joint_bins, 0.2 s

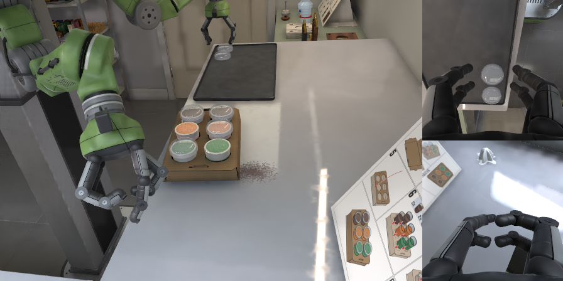R joints 36 -31 51 93 139 84 -91, 411 -528 181, 35 -61 -71, -87 -50 0, 0, tips 0 0 147, 18 11 108, -18 11 108, -18 -11 108. L joints 44 6 16 91 120 148 76, 375 481 90, 0 -1 -100, -100 -1 0, 70, tips 18 43 147, 18 -43 147, -18 -43 147, -18 43 147. Torso joints 832. Base. Camera 618 -856 545, -20 80 -56, 98 17 -9

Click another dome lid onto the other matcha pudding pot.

128 128 128 128 128 128 128 0 128 128 128 128 128 128 128 128 128 128 128 128 135 140 116 117 144 107 137 142 128 128 128 128 128 128 128 128 128 128 128 128 128 128 128 128
